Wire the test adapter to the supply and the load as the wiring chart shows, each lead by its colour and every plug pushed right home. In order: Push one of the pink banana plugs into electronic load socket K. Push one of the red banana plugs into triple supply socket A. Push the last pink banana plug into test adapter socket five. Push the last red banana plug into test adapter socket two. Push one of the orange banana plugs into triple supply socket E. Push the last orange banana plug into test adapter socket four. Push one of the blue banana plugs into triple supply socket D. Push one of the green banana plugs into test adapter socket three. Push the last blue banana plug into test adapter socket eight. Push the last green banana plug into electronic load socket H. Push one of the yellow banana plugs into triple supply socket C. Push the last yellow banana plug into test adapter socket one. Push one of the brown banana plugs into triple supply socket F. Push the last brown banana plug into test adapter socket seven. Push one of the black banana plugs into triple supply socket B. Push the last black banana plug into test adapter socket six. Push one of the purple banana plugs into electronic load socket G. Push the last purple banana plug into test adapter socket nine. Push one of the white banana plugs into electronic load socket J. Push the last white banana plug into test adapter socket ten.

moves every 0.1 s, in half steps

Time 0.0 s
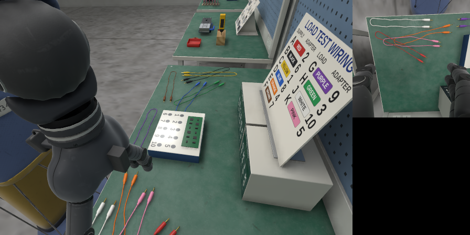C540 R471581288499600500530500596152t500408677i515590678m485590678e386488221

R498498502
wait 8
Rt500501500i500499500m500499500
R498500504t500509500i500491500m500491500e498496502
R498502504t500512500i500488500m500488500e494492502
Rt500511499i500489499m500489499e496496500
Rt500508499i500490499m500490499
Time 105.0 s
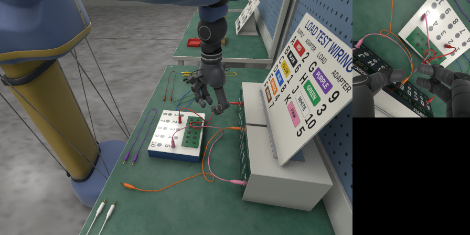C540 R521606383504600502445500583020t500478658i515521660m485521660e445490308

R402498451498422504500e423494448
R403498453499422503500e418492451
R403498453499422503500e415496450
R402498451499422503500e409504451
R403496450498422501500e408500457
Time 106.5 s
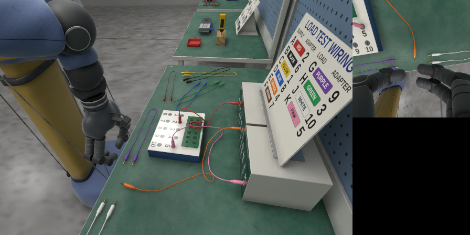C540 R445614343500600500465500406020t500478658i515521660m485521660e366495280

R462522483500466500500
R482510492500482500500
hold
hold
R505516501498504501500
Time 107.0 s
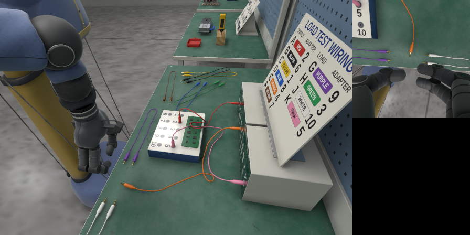C540 R441617341500600500480500402020t500478658i515521660m485521660e360495280

R513540499498508501500
R526566497499510503500
R532582495502514503500
R536592495502516503500e577510506
R534594494499516503500e582510510
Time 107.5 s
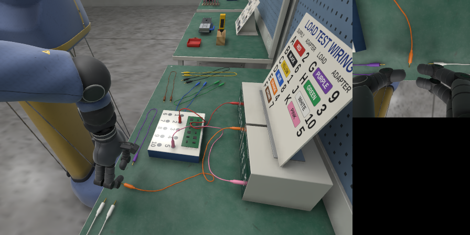C540 R448636339495600501470500405020t500478658i515521660m485521660e377497281

R526580497500510500500
R507566500
R498544501501502497500
R497524502
R498508501499500498500
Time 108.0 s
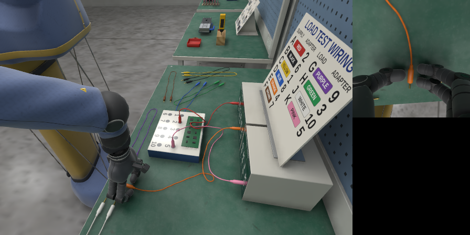C540 R451653339495600501465500406020t500478658i515521660m485521660e389500283

R499500503
R499498503
hold
Rt500505500i500496500m500495499
Rt500506500i500495500
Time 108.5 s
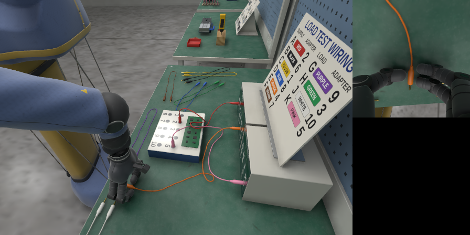C540 R451653339495600501465499406016t500480658i515519660m485519660e389501283

Ri500495500m500495500
Rt500503500i500495500m500495500
Rt500503500i500495500m500495500
Rt500503500i500495500m500495500
Rt500498500i500495500m500501500
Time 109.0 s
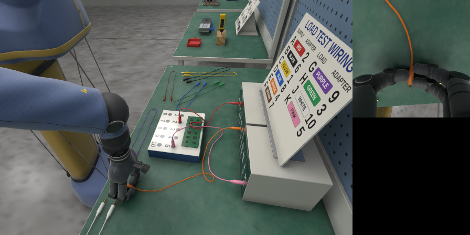C540 R451653339495600501465499406005t500485659i515512660m485513661e389501283

Rt500499500i500499500m500499500
Rt500503498i500499498m500497498
Ri500500499
Rt500504498i500499499m500497499
hold
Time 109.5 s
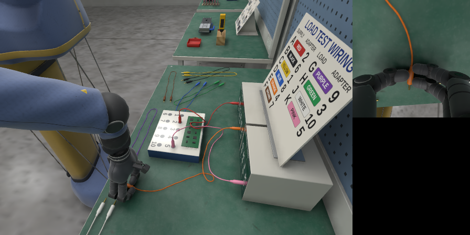C540 R451653339495600501465499406005t500485658i515511660m485512660e389501283

hold
R493470504500502500500
R491444508500508500500i500498499
R499432510501528497500
R515436510497552495500
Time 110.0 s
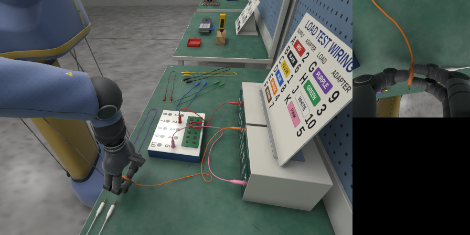C540 R451642340497600502451500413004t500485658i515511660m485512660e383499282

R531450510494570494500
R543462510494580494500e523492503
R547468509494584494500
R547468509493584495500
R543470510492582498500t500504498i500497499m500496498
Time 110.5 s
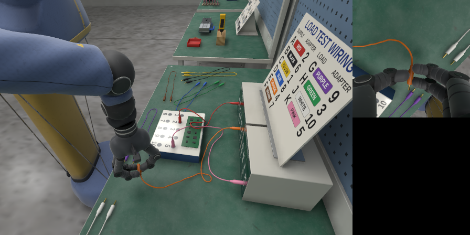C540 R463633341502600496405500470004t500485658i515511660m485512660e388497283

R543470510490580499500
R543470510491580501500t500505498i500496499m500495498e572494520
R546470510489582502500t500506497i500496498e577490520
R547470509490584503500i500495498m500495497e580490525
R547468509491586505500t500507496m500494497e575490526
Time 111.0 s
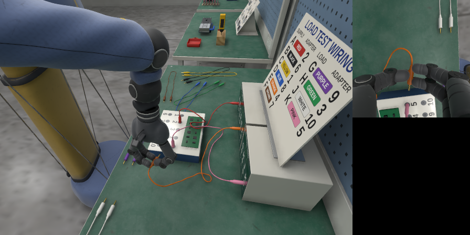C540 R476626343494599489411500546003t500485658i515511660m485512660e407495288

R549466508491588505500e574492528
R552466509491592508500t500508496i500494497m500493497e577494532
R552466509493594511500e567496531
R553466508495594512500e558496528
R552466506497596511500t500509495i500493496m500492496e546500519
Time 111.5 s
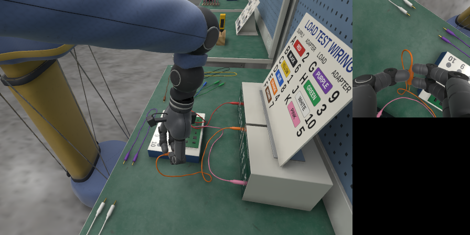C540 R490617345477597496478499598003t500485659i515511660m485512660e425493295

R554464505499596510500e532502516
R551464505500594512500t500510494i500492495m500491495e526504513
R550464506502594511500e515508505
R550466506505594509500t500511494i500491495m500490495e496510498
R548464507510594508500
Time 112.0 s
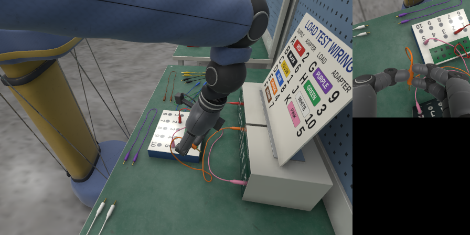C540 R505608347474594521563500578003t500486659i515510660m485512660e429493297

R542466508512594509500t500512493i500490495e472504484
R535464512517594509500e451506475
R529464518521594508500e431518466
R519466521528590504500e406522458
R512466525532586500500
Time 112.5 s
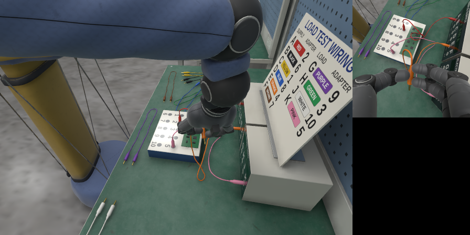C540 R514599352498586551600501502003t500486659i515510661m485512660e413496290

R507466528534584494500
R500470535535582489500
R496466537536580482500
R493466539534576475500
R492466542532574472500
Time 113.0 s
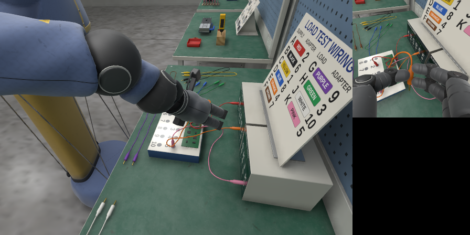C540 R516591361549566556576500435003t500486659i515510661m485512660e378497281

R493468543528572469500
R493470543523570468500
R491476540519564468500
R487486533512550472500
R484496528506540475500
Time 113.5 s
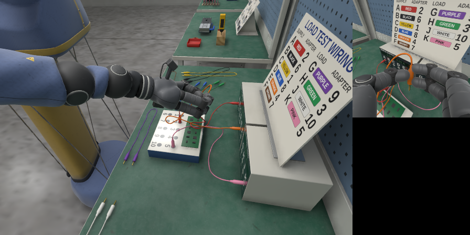C540 R516585370586542527530500405003t500486659i515510661m485512660e368497280

R483500526506536478500
R483500526504534479500
R480502526502532480500e573558513
R473514525502528483500
R469522523498524485500
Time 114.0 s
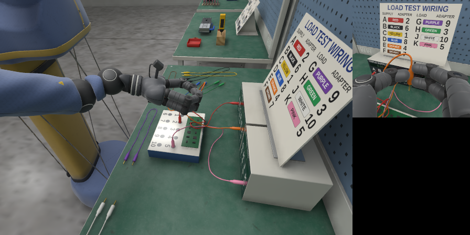C540 R512587375596527504504501400002t500486659i515510661m485512660e383510283

R465528520497522488500
R466528522499522487500
R466526522498522485500
R468526521497520488500e543614546
R476520519498514492500e506594534
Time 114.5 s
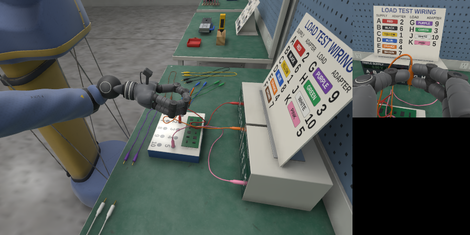C540 R505594379598518488488501401002t500486659i515510661m485512660e399535292

R482514513499510494500e477574520
R484510505498508497500e461562516
R484508505498506497500e461554516
R487508510500506496500e466550513
R489508509500506496500e464548514
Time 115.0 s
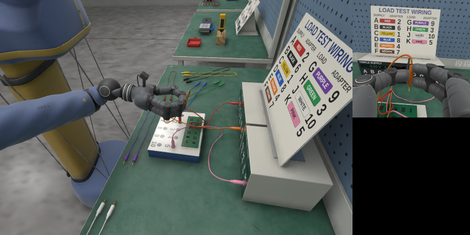C540 R501597381597515483482501402003t500486659i515510661m485512660e391553297

R488508507498504497500i500490494e462542515
R488508507498504497500e463538512
R487508510500504496500e467538515
R486506508500504496500e468536516
R487508505498506497500e467536515
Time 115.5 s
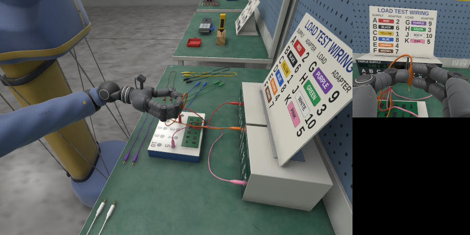C540 R499599382597512479479500402003t500486659i515510661m485512660e382565302

R488508507498504497500e471534517
R489508509500504496500e471532517
R488508507500504496500e472530519
R488508507498506497500e472532519
R488508507e472528519
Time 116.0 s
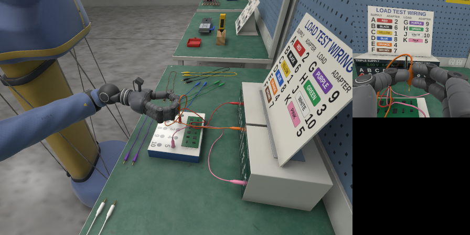C540 R496602383596509475475500403003t500486659i515510661m485512660e374575308

R488506507500504496500e473526518
R486512508500506496500e473530521
R479544512499508494500e460554542
R474576515498510492500e440574563
R479578512497508495500e435566559
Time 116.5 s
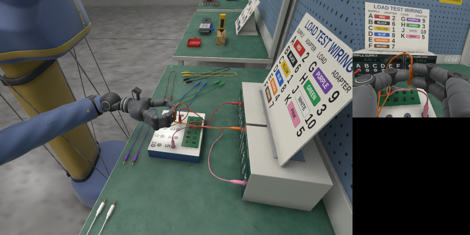C540 R491614385595504468468500405003t500486659i515510661m485512660e363589319

R490560506e447538540
R497532502e471514517
R498510501
hold
hold
hold
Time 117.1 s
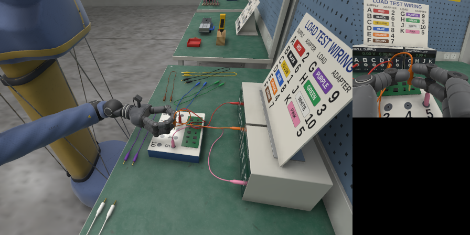C540 R491621385595503468468500405003t500486659i515510661m485512660e356594325

hold
R498522504498500497500e473514518
R499546505495500496500e447532540
R496552505495500496500e443534545
R497544502497500495500i500489493e455526538
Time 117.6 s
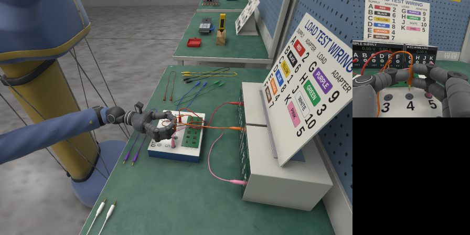C540 R491629386595500467467498405003t500486659i515510661m485512660e348600332

R498532501e467516526
R500520500e477508516
Re487502505
R498500501t500511494i500490494m500491496
Rt500508495i500492495m500493497
hold
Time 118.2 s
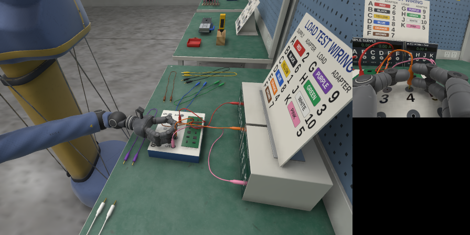C540 R491634385595499467467498405003t500486659i515510661m485512660e343603337

hold
R499498503499500503500
R499500503501500506500
R498502504503500510500
R497502502504500511500
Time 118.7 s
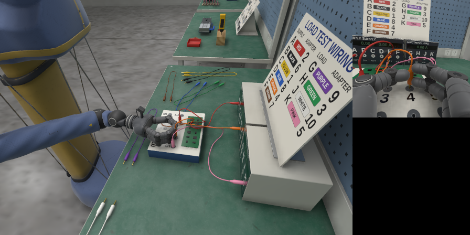C540 R491634386595503468468498405003t500486659i515510660m485512661e343603336

R497502502503500510500t500510494i500491494m500492496
R497504502501500502500t500511494m500491495
R497506502498500497500t500512492i500490493m500490494
R497508502
R497510502499500498500
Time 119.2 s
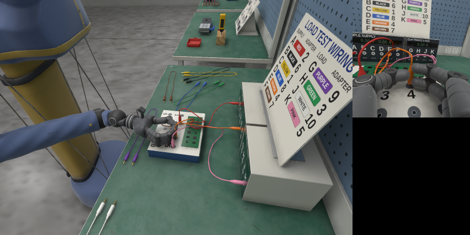C540 R492636386594505468468498405003t500486659i515510660m485512661e342603336

R497512502
R497514502
R497514502
R497516502
R497520502i500490494m500489494
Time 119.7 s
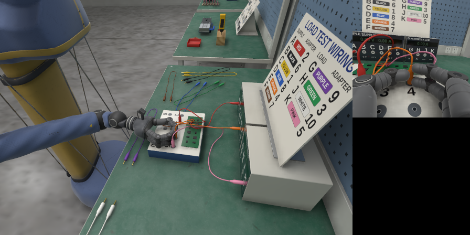C540 R492637386594504467468498405003t500486659i515510660m485512661e342603337

R498498501
hold
hold
hold
hold
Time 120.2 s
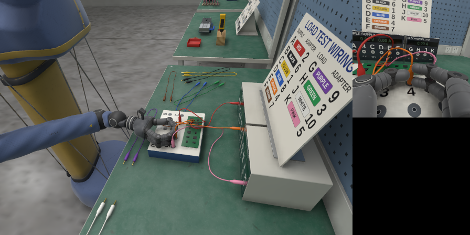C540 R492637385594505468468498405003t500486659i515510660m485512661e342603337

hold
R498496501500500500500
hold
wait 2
Rt500509495i500493496m500492496
Rt500503499i500497499m500497499
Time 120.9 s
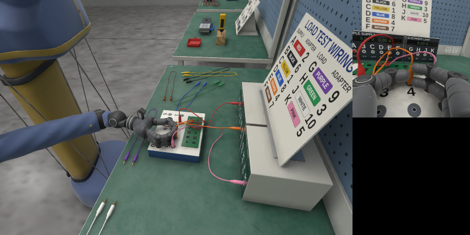C540 R492637385594505467468497405003t500486659i515510660m485511661e342603337

Rt500499500i500501500m500501500
Rt500498500i500502500m500502500
R499498503t500496500i500504500m500504500
Rt500496500i500505500m500505500
Rt500495500i500507500m500507500
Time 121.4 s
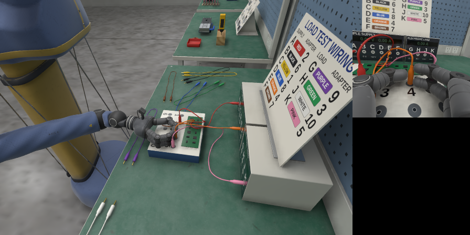C540 R492637386594505467468497405011t500481659i515514660m485515660e342603337

Rt500498500m500507500
Rt500499499
Rm500504500
hold
Rm500501499
hold
Rm500499500
Rt500501500
R495498503t500499500i500502499m500501500
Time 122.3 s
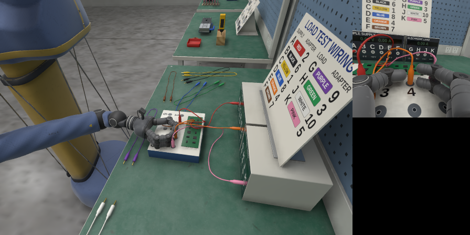C540 R492637386594505467468497405018t500480658i515519660m485520660e342603337

R476496510m500501500
R455490517i500501500e455498510
R456470516501500497500e442500516
R471444510e460492503
R488412507502498496500m500499500e485480479
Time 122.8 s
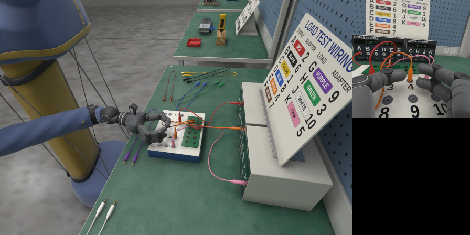C540 R483631388594505468468498405020t500478658i515520660m485521660e333603339

R499392505503494498500e514464448
R506412510504484507500e529438416
R508440518505472516500e535410394
R509458523504468519500e537394386
R509472523503466521500
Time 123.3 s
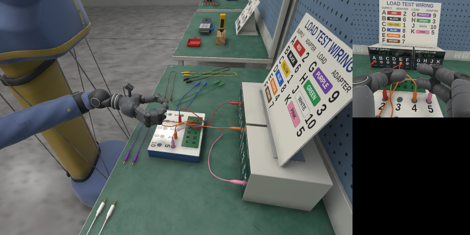C540 R485611392598515485484500401019t500478658i515520660m485520660e339586318

R509484523501466522500
R509490523499466522500
R510492524500464523500
R510494524498462524500
R510492524496462525500
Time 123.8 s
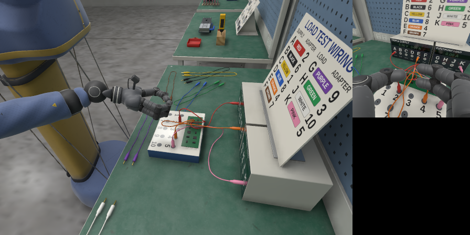C540 R488609399593534514515500401019t500478658i515520660m485520660e354554295

R510492524495460526500
R510492524492460526500
R511492523490460527500
R511494523490460527500
R512494521488462523500
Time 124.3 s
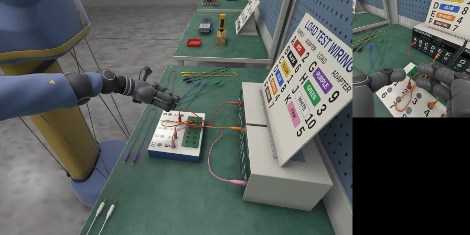C540 R491608407573555540548499412019t500478658i515520660m485520660e367528285

R513492522485464522500
R512492525485464522500
R514492524485464522500
R514492524483464522500
R513492527481464518500
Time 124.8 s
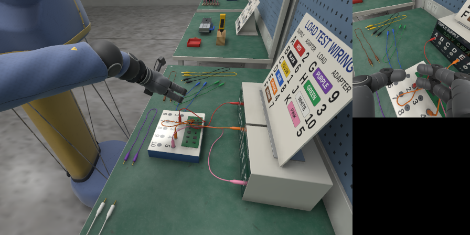C540 R493607413547572551574499432019t500478658i515520660m485520660e382533288

R514492529480464517500
R513492530480464517500
R515492533477462516500
R516492535476460514500
R518492538474460511500
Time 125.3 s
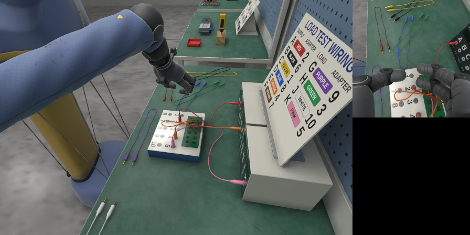C540 R496606420521585548592499462019t500478658i515520660m485520660e409545300

R516494539472458512500
R513494539475460508500e622494563
R512496537481466504500e601464545
R511498535485468502500e587446535
R512498532485468502500e583442535
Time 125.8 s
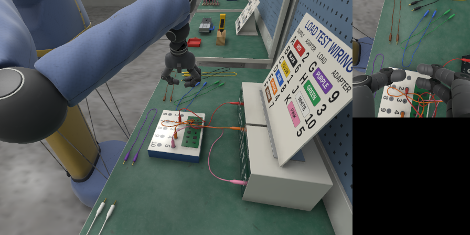C540 R500606429502594535600499496019t500478658i515520660m485520660e438540314

R512500532485470502500e580440537
R515504542486464499500e587436549
R523510563486446496500e603438574
R530516582486430496500e615442597
R535522595488422495500e615450618
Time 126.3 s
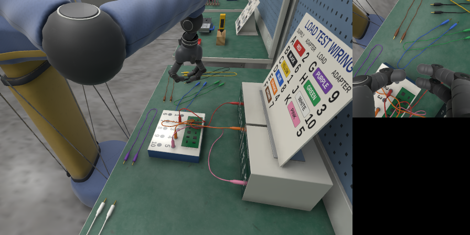C540 R506610443491597521592500540019t500478658i515520660m485520660e465524332

R535524600490418494500e604460627
R533524599493418492500e590470630
R531524596495422491500e580448625
R530524594497424490500e578408628
R532522595497422490500e566410633
